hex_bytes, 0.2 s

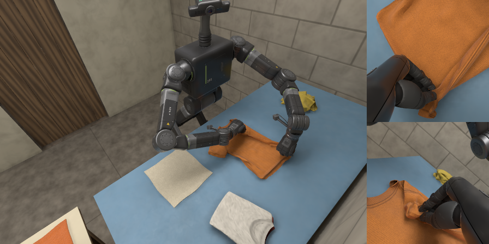R 237 874 820, 32 87 38, 57 -50 66, 0, tips 14 40 126, 22 51 126, 3 51 126, -13 47 121, -28 49 110. L 458 880 664, 42 84 35, 65 -55 53, 0, tips 15 -38 125, 20 -52 126, 4 -50 127, -12 -47 122, -28 -48 110. Base. Camera 1712, -6 69 72, 100 9 0

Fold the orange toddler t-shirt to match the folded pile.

800800800800800800FFF8008008008008008008008008008008008008008008007F7807806800800800FEA800800800800800800800800800800800800800800800800800800
